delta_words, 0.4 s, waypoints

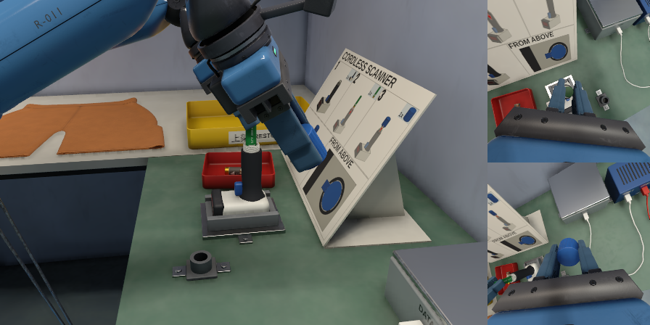R 63 171 416, 52 85 10, -5 15 -99, 36. L 13 224 674, 52 82 -25, -44 0 -90, 18. Base. Camera 427, 0 42 91, 100 1 0

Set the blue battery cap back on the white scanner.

R right 0 close 36 L down 27 tipaway 0 close 5 B500500500
